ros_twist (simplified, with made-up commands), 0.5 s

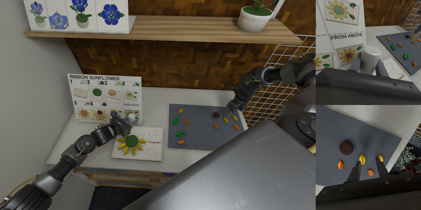R 336 -678 65, 0 0 -100, -2 -100 0, 41. L 562 -130 103, 35 -84 -42, -92 -38 0, 36. Base. Head -29 51. Camera 116 -38 775, 55 -31 -78, -49 -87 0

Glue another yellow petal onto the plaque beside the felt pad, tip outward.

right_twist: {linear: {x: -0.022, y: -0.056, z: -0.010}, angular: {x: -0.01, y: 0.00, z: -0.04}}
right_gripper: {position: 0.041}
left_twist: {linear: {x: 0.000, y: 0.000, z: 0.000}, angular: {x: 0.00, y: 0.00, z: 0.00}}
left_gripper: {position: 0.027}
cmd_vel: {linear: {x: 0.000, y: 0.000}, angular: {z: 0.000}}
head: {pan: 0.00, tilt: 0.00}
